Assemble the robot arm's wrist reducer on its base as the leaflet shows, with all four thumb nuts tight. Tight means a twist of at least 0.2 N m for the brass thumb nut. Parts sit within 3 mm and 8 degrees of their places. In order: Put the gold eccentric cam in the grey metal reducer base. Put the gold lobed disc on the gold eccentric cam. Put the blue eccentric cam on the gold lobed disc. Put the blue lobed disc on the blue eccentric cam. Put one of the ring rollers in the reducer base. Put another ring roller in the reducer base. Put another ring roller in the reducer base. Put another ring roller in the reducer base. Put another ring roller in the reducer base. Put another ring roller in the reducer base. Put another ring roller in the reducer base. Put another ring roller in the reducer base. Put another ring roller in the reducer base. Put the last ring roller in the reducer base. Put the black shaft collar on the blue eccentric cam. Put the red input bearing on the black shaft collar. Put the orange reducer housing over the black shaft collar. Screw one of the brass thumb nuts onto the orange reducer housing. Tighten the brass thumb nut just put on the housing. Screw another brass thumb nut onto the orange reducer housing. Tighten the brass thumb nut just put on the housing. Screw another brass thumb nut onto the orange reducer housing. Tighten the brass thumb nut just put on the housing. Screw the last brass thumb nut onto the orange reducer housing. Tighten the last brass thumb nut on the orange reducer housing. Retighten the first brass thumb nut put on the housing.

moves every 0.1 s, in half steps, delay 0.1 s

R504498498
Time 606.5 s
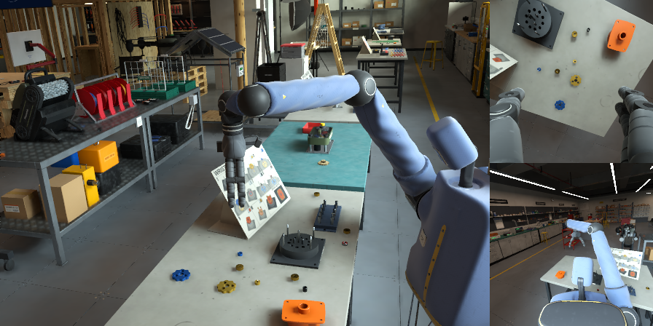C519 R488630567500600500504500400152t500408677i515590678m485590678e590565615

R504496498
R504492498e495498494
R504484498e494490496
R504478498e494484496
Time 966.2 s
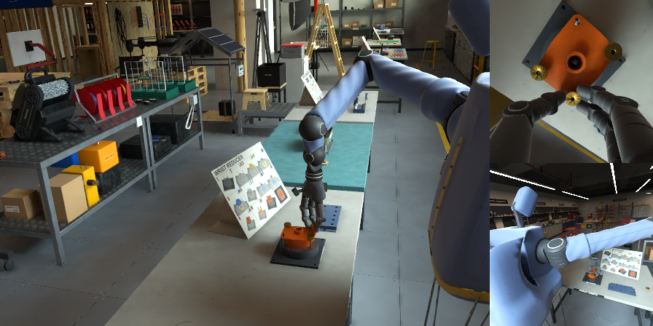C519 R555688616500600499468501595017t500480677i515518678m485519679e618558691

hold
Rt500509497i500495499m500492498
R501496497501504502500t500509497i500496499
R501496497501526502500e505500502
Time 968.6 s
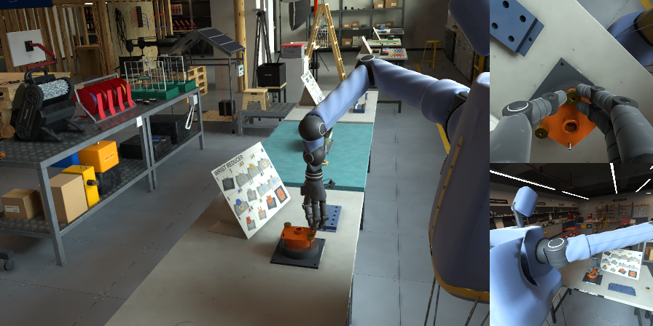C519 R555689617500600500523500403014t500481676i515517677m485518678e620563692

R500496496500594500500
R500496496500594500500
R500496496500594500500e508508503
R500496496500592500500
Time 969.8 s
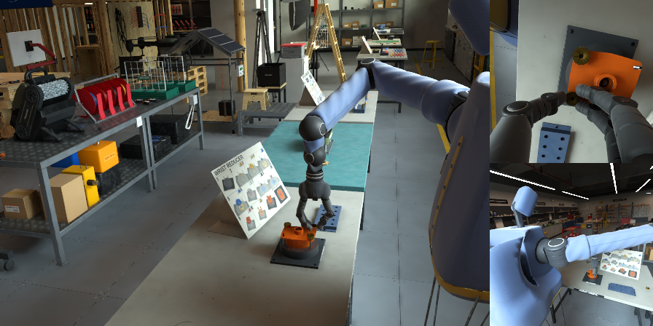C519 R555689616500600499403500523014t500480676i515516676m485518678e621566693

R499496498500518500500t500499500i500501500m500501500
Rt500498500i500502500m500502500
Rt500497499i500504499m500504499
Ri500504500
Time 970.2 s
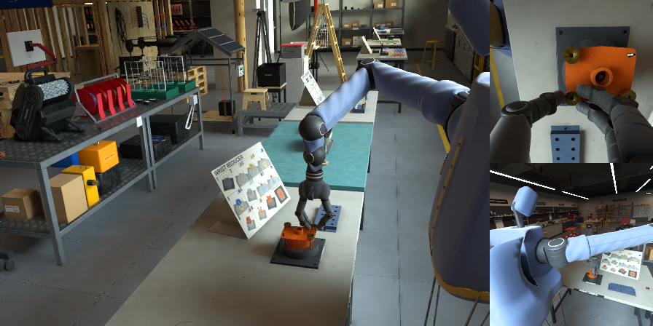C519 R555688616500600499407500536018t500477677i515517677m485519678e621566693

hold
R503496496501494502500i500501500m500501500
R502494499501472502500i500501500m500501500
R502490499500446500500i500502501m500502501e507492501
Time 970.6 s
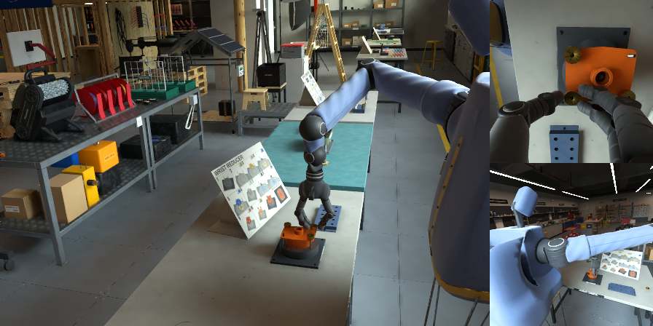C519 R555688616499600499405499532023t500476676i515520677m485522677e621566693

R502488499502424499500t500499501e505490502
R499490498502412499500i500502501e506494504
R500492500500408500500i500502501e510498502
R500492500500406500500e511496504
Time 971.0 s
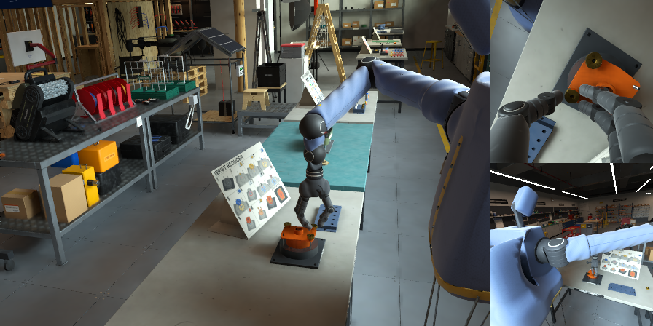C519 R555687616500600499403500475025t500475677i515522678m485523678e621565693

R502494499501406502500e506496499
R501498497503408501500
R499498498502408499500
R499496498500404500500e504498500
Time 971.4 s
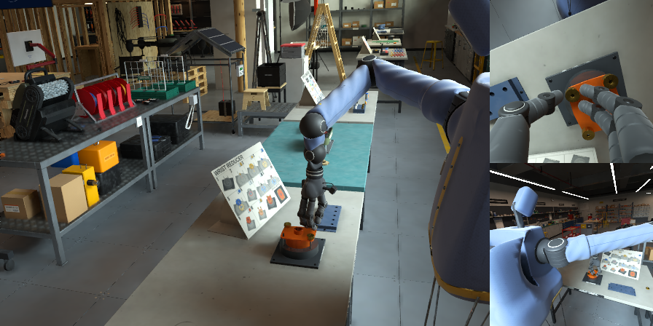C519 R555687617499600500435499424026t500475677i515523678m485524678e622563693

R499498498500404500500
R499498498501406502500
R498498496501406502500e505498502
R500496496503406501500
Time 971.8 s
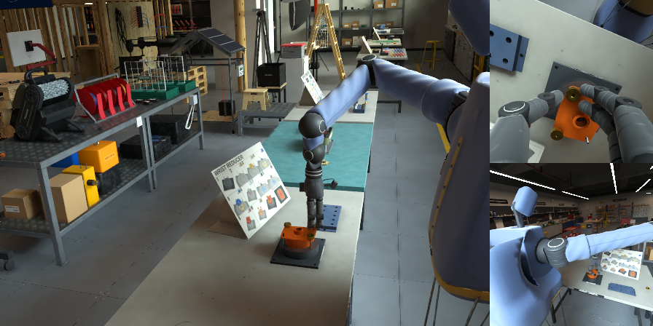C519 R554687617500600499500499400026t500475677i515523678m485524678e622563692

R500496496502408499500
R500498496502406499500e500498500
R499498498500406500500
R501496497500406500500e504496500
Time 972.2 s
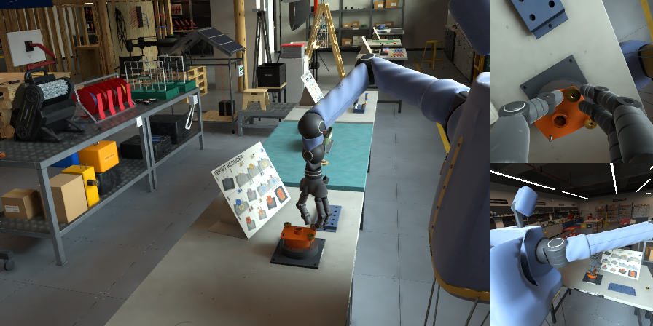C519 R554687617500600500571500429026t500475677i515523678m485524678e620562692

R502496495501406502500
R500496496501406502500e505496502
R500498496500408500500
R502498495500406500500
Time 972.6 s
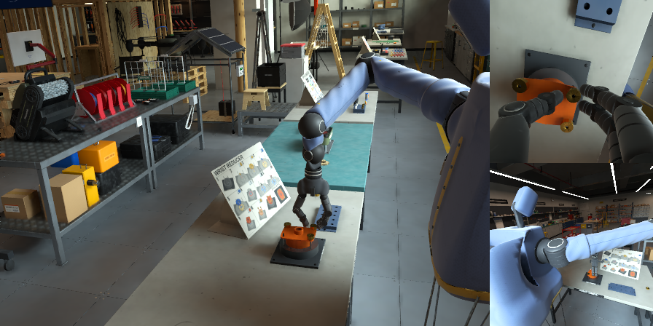C519 R554686617500600499600500492026t500475677i515523678m485524678e620560692

R502498495501406502500e504496500
R503496496501406502500
R503496496503406501500
R503498496502406499500e500498500
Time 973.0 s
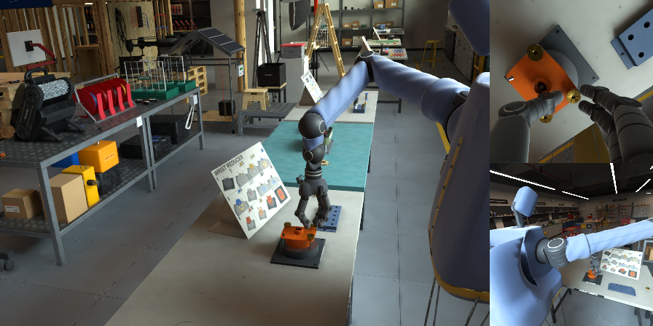C519 R554686616499600499586501550026t500475677i515523678m485524678e619559691

R502498495500406500500
R502498495500406500500e505498502
R505502497500406500500
R504504498501408502500e504500500
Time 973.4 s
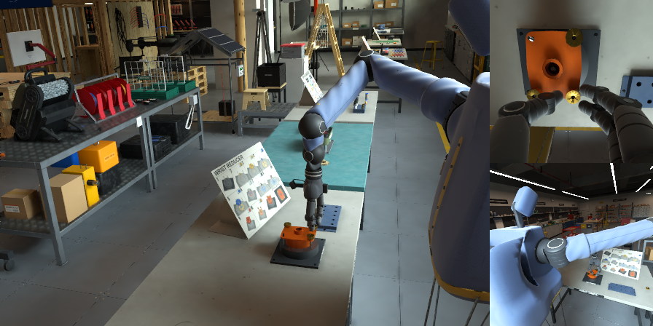C519 R554687616500600499534501594026t500475677i515523678m485524678e619558691

R504506498501416502500
R503504496500432500500t500505500i500496500m500496500
R501502497500460500500t500506500i500490500m500489500
R501498497500484500500t500506500i500495500m500495500
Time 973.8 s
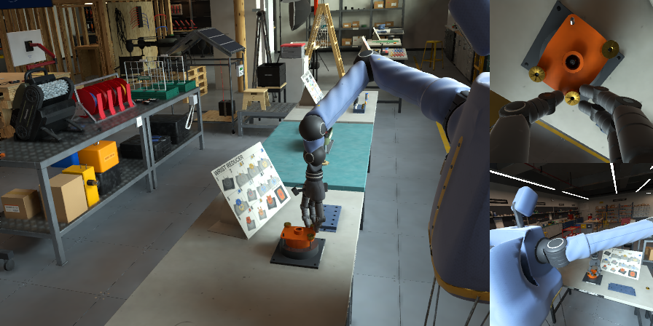C519 R555688616500600499474501596025t500476677i515523678m485523678e618558691

R501496497500496500500t500501500i500494500m500494500
Rt500504498i500499499m500497498
R501498497t500508497i500496498m500494497
Rt500512495i500494497m500492496
R501498497500506500500m500491497
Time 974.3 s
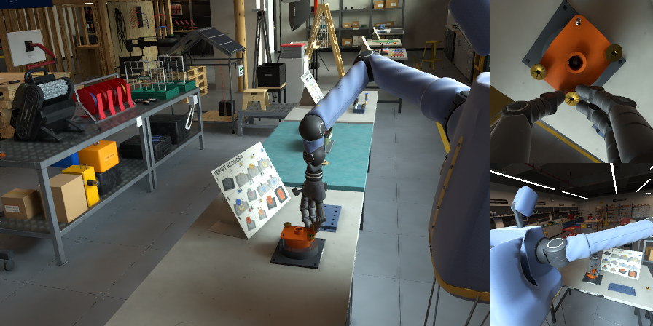C519 R554688616500600499466501594016t500478677i515516678m485518678e619558691

R501496497500528500500
R501496497500554500500e505502502
R501498497500576500500
R501496497500586500500
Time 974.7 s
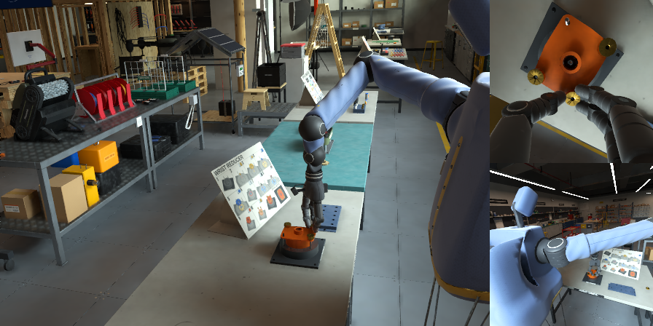C519 R554689616500600499486501599014t500480676i515515677m485518678e618559691

R501496497500592500500e505506502
R501496497500594500500
R499496498500594500500
R499496498500594500500e506508504
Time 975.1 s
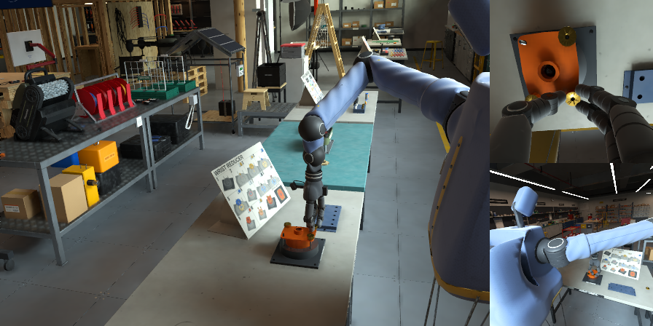C519 R554689616499600499550501586014t500480676i515516677m485518678e618559691

R501496497500594500500
R501496497500594500500e509506504
R501496497500594500500
R501496497500594500500e509508504
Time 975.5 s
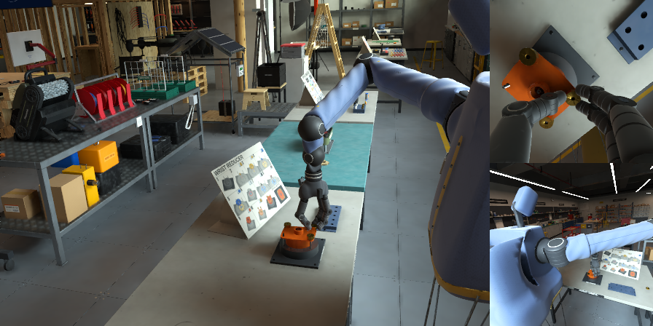C519 R554689616500600500594500533014t500480676i515516677m485518678e619561691

R501496497498594501500
R501496497498594501500e513504504
R501496497500594500500
R501496497500594500500
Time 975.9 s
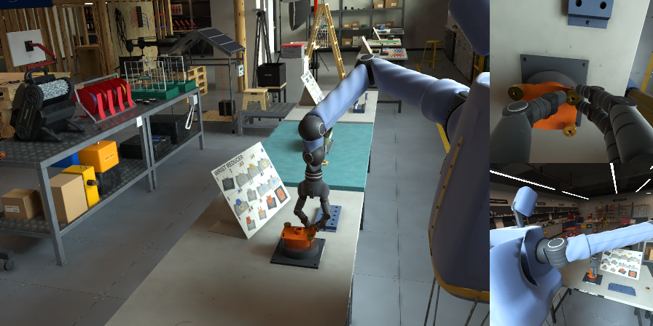C519 R554689617500600499596500474014t500480676i515516677m485518678e620562692

R501496497500594500500e509508504
R501496497500594500500
R501496497500594500500
R501496497500596500500e512508505
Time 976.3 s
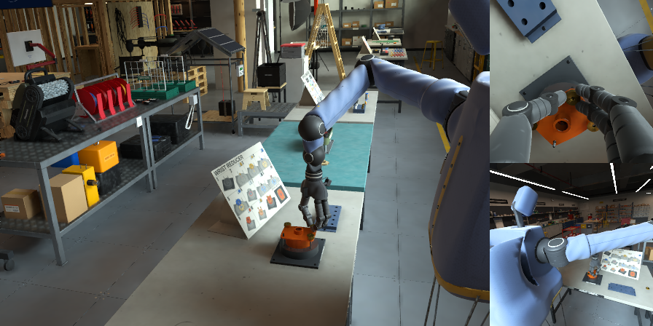C519 R554689617500600500557500418014t500480676i515516677m485518678e620563692

R501496497498594501500
R501496497500594500500t500509497m500490497e512506505
R501496497500594500500
R498496496500594500500e509506504
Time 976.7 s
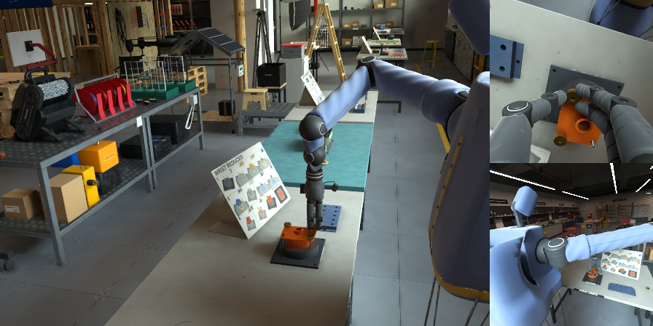C519 R555689617500600499490499400014t500480676i515516677m485518678e621564692

R498496496500594500500
R501496497500594500500e508504503
R501496497501594502500
R499496498501594502500
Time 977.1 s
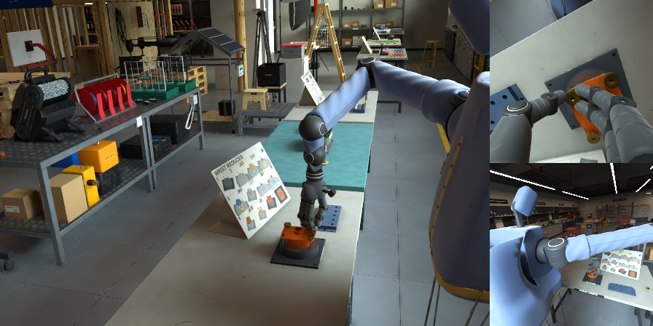C519 R555689616500600499422500437014t500480676i515516677m485517678e621565693

R499496498500592500500e509504504
R499496498500592500500
R499496498500582500500
R501496497500568500500t500508497i500497499m500493497e508506503
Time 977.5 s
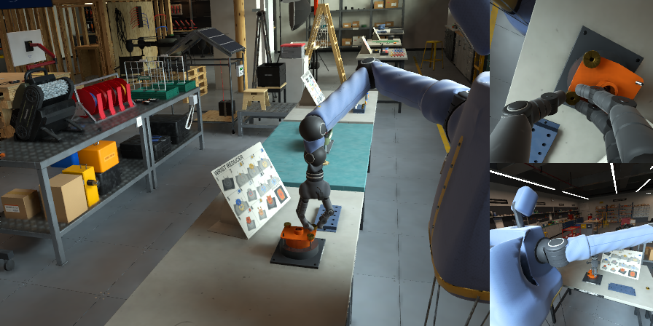C519 R555689616500600500400500501014t500480677i515516677m485517678e621566693

R501496497500542500500t500503499i500499500m500498499
R501496497500518500500t500499500i500501500m500501500
Rt500498500i500502500m500502500
Rt500497500i500504500m500503500
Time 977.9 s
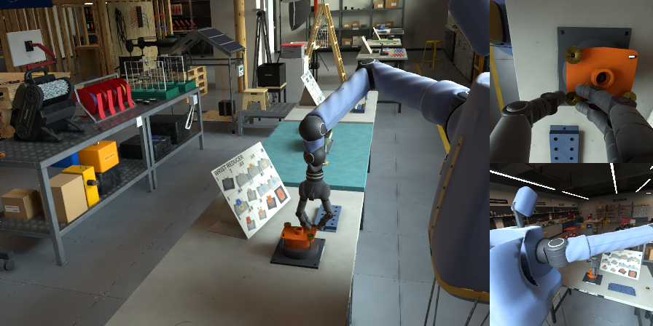C519 R555689616500600499406500534016t500479677i515516678m485518679e621567693

Rt500496500i500505500m500504500
hold
Rt500499500i500503500m500504500
R502496499501494502500i500502500
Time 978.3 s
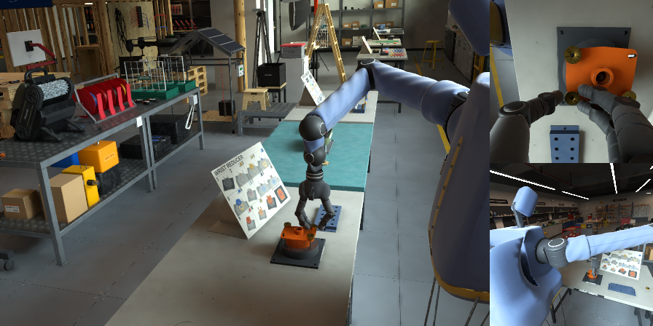C519 R555688616500600499406500534024t500475677i515521678m485522679e621567693

R502494499501470502500i500502500m500501499
R502490499500444500500e511494504
R502490499500424500500e506492499
R501490497502412499500e506494504
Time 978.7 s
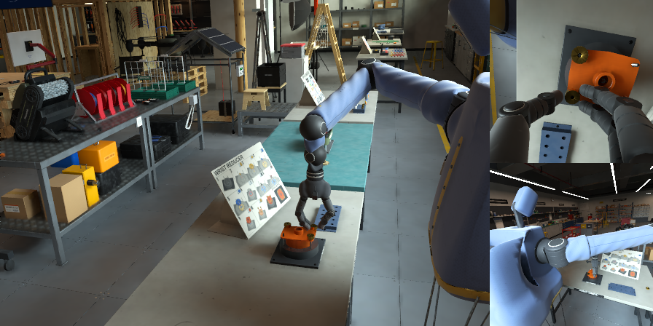C519 R555688616499600499402499519026t500475677i515523678m485524678e622566693

R501492497502406499500e506498504
R500492500500406500500e507496501
R500496500500408500500e507498501
R500496500501406502500
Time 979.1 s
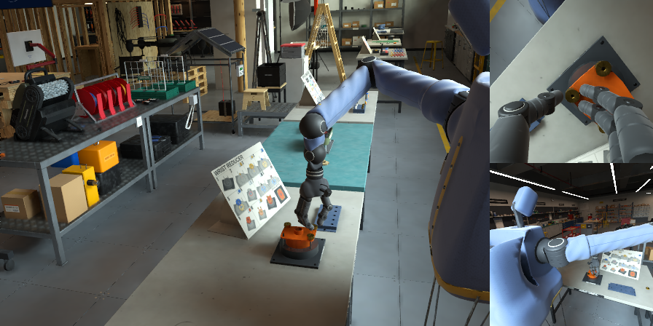C519 R555687616500600499410499456026t500475677i515523678m485524678e622564693

R499498498501406502500e504500500
R499496498503406501500
R498498496502406499500
R500498496500406500500e505498502
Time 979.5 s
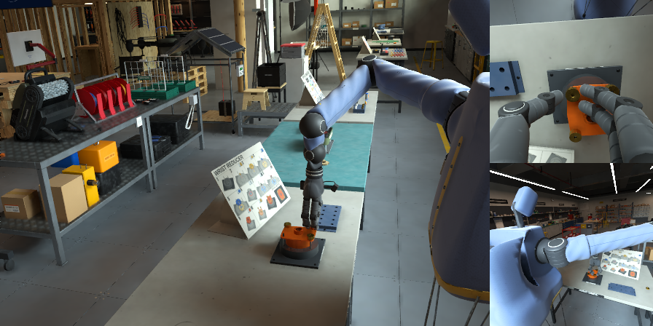C519 R555686617499600499467499405026t500475677i515523678m485524678e622563693

R501498497500406500500
R499496498501406502500
R498496496501406502500e501498497
R500496496503408501500
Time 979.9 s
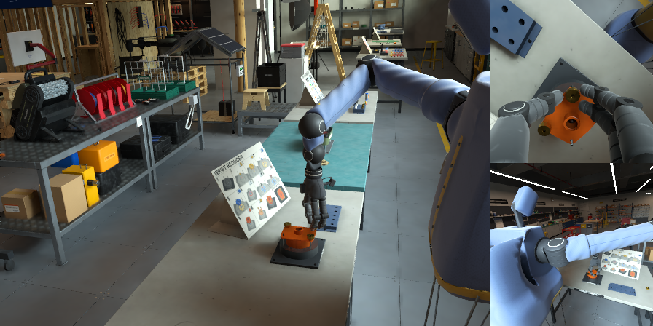C519 R554687617500600499537499407026t500475677i515523678m485524678e621563692

R500496496503406501500
R500498496500408500500e502498499
R500498496500406500500
R503496496500406500500e505496502
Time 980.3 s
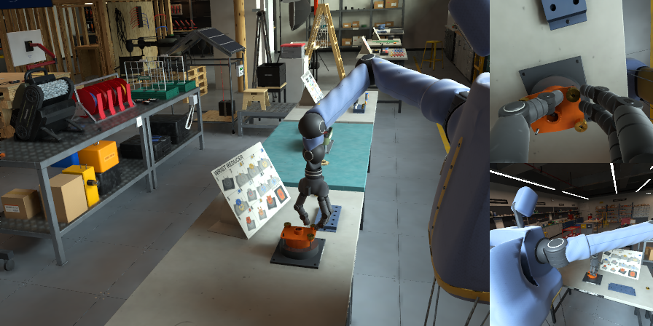C519 R554687616500600499588500452026t500475677i515523678m485524678e620561692

R503496496501404502500
R500498496501406502500e505496502
R502498495502408499500
R502496495502408499500
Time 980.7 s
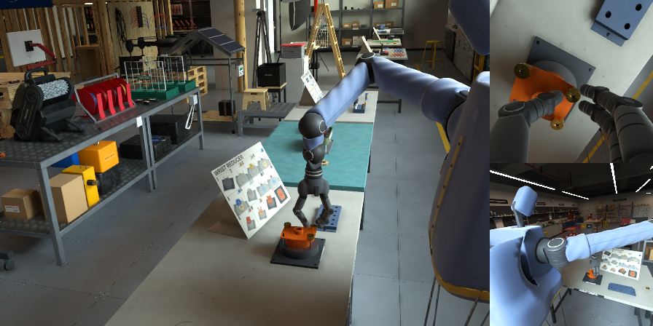C519 R554687616499600499598501520026t500475677i515523678m485524678e620560692

R502496495501406502500e508498503
R503498496501406502500
R503498496500406500500
R503500496500408500500e504498500
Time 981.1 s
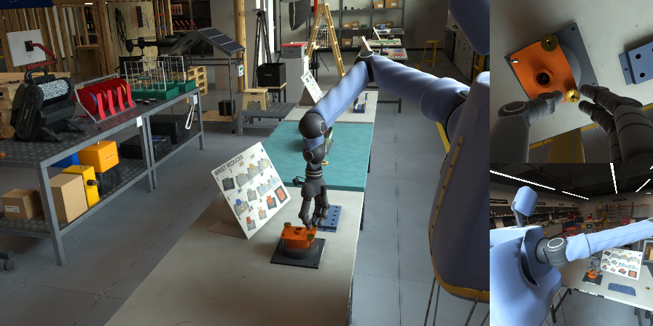C519 R554686616499600500562501579026t500475677i515523678m485524678e619559691

R503502496500406500500
R503504496501408502500
R504506498500418500500e505504502
R504504498502434499500t500506499i500496500m500496500
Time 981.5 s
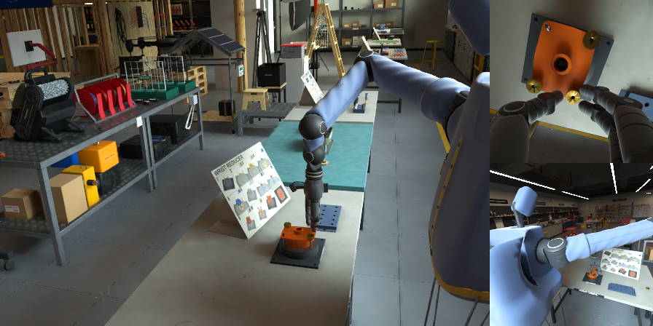C519 R554687616499600499498501600026t500475677i515523678m485524678e619559691

R503500496500462500500t500508500i500493501m500493501
R503498496500484500500t500504499i500498500m500498500
Rt500505498i500497499m500497499
Rt500508496i500496497m500496497
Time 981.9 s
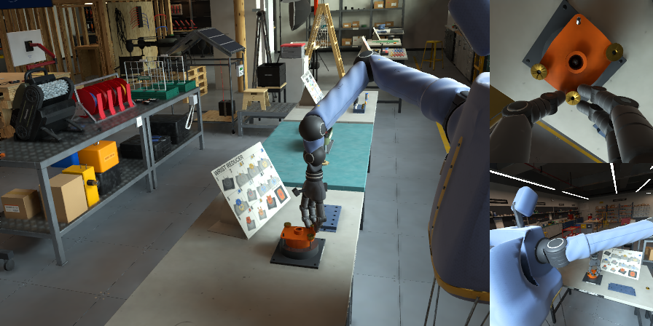C519 R555688616500600499467501594018t500479677i515520678m485520678e618559691

hold
Rt500510497i500494498m500494498
R499496498501506502500
R499496498501530502500t500509497
R499496498500558500500i500496499e506504504
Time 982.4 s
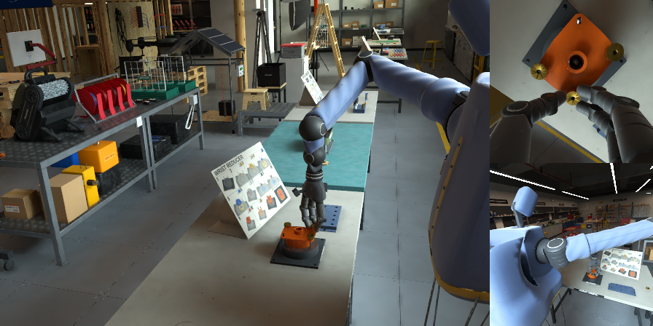C519 R555689616500600499467501595015t500480676i515518677m485519677e618559691

R497496499500578500500
R497496499500588500500e506506504
R498496501500596500500
R498496501500596500500e509506504
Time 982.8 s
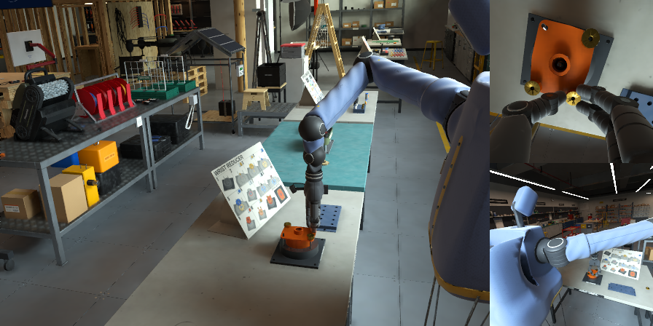C519 R554689616500600499518501598015t500480676i515518677m485519677e618560691

R500496500500596500500
R500496500500596500500e508506503
R500496500500594500500
R500496500500594500500
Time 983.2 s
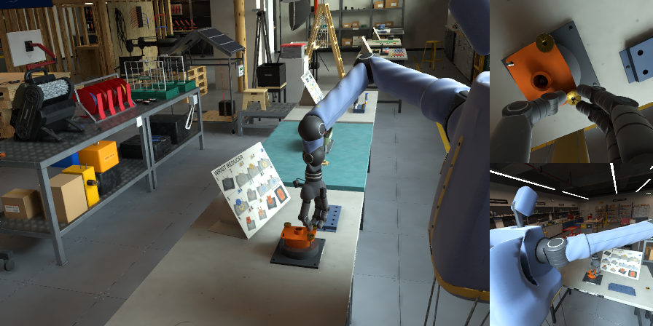C519 R554689616500600499578501563015t500480676i515518677m485519677e619561691

R500496500500594500500e509506504
R502496499500594500500
R502496499500594500500
R502496499500594500500e508504503
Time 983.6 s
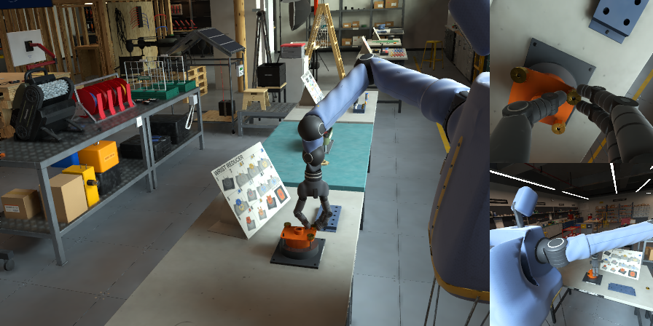C519 R554689616499600499600501497015t500481676i515518677m485519677e619562692

R502496499500594500500
R501496497500594500500
R501496497500596500500e509510504
R501496497500594500500
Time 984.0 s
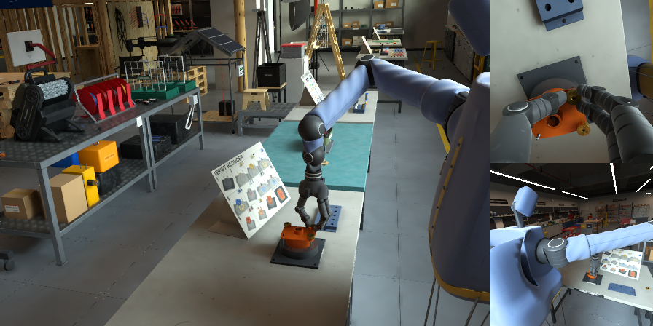C519 R554689617500600500575500433015t500481676i515518677m485519677e620563692

R501496497500594500500e509506504
R501496497498592501500
R503496496498594501500e513506504
R503496496500594500500
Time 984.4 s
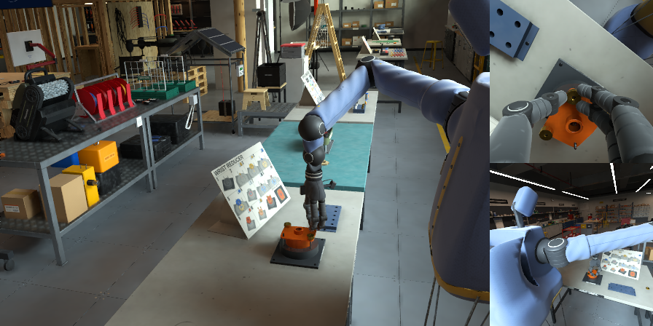C519 R554689617500600500515500401015t500481676i515518677m485519677e621564692

R500496496500594500500
R500496496500594500500e509506504
R500496496498596501500
R500496496500594500500e509506504
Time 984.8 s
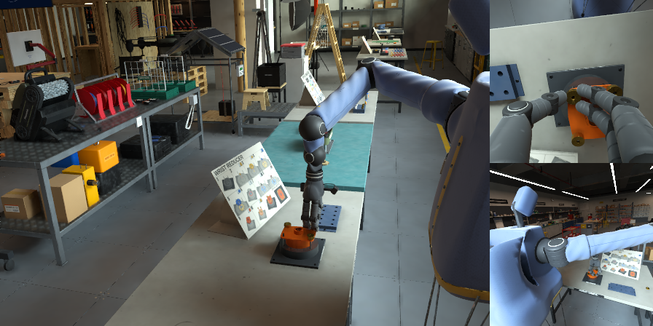C519 R555689617500600500448500415015t500481676i515518677m485519677e621565693

R500496496500594500500
R497496495500594500500e506504504
R498496496500594500500
R498496496500592500500e505504502
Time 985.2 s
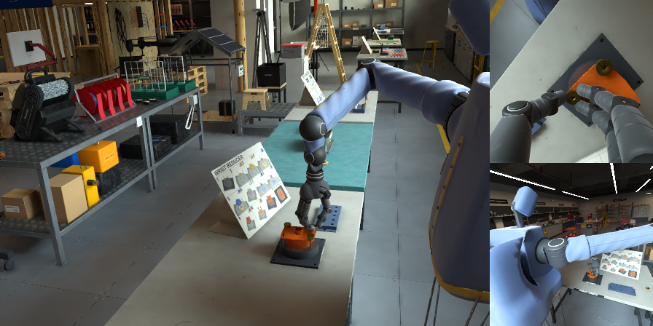C519 R555689617500600499405500468015t500481676i515518677m485518677e621566693

R498496496500580500500
R498496496501564502500t500506498i500497499m500497499
R498496496501540502500t500502500i500499500m500499500
R499496498501516502500t500499500i500501500m500501500
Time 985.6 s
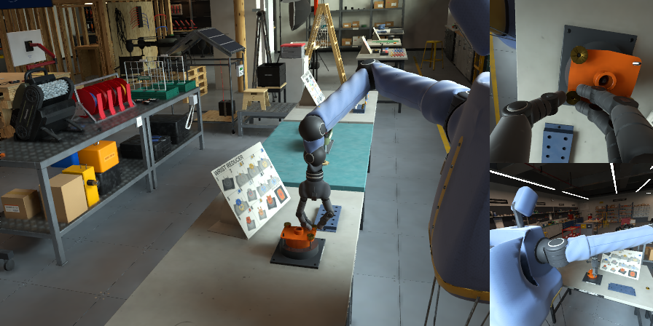C519 R555689616500600499402500522015t500480676i515518677m485518677e621567693

R499496498500504500500t500498500i500503500m500503500
Rt500498499i500504500m500504500
Rm500503500
Rm500501500
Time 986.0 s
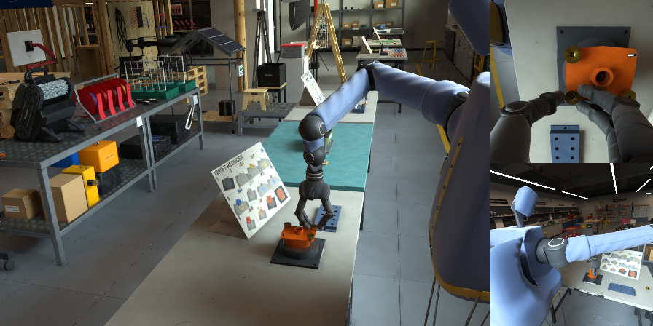C519 R555688616500600500406500535019t500478677i515519677m485520677e621567693

R501496497501494502500t500499500
R501494497500470500500e508496503
R502490499500444500500
R502488499500424500500m500501500e510492502
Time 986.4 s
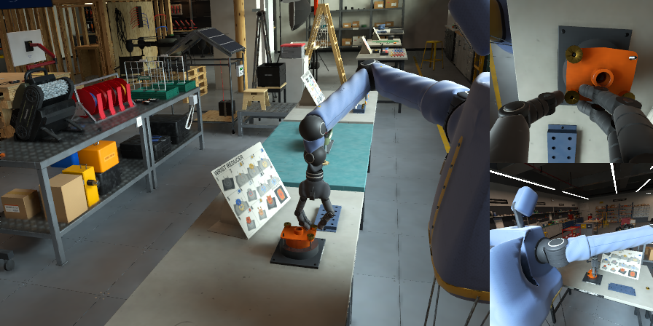C519 R555688616500600500405500530023t500476676i515522677m485522677e621567693

R502490499500412500500i500501500e511494504
R502492499500410500500t500499501e511496504
R502494499501408502500i500502501m500501501e510498502
R500496500501406502500
